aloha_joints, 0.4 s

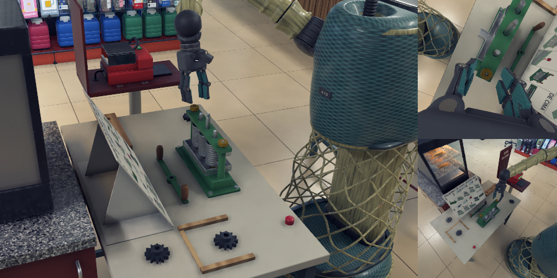R joints 135 42 51 113 127 63 -38, 664 -131 218, 0 24 -97, 100 0 0, 52. Torso joints 542. Base. Camera 1485 1159 969, -48 -71 -51, -84 54 4
[2.354, 0.740, 0.891, 1.973, 2.209, 1.095, -0.660, 0.47, 0.542, 0.000, 0.000, 0.000]

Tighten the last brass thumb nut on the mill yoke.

[2.305, 0.678, 0.957, 1.937, 2.130, 1.271, -1.121, 0.47, 0.542, 0.000, 0.000, 0.000]
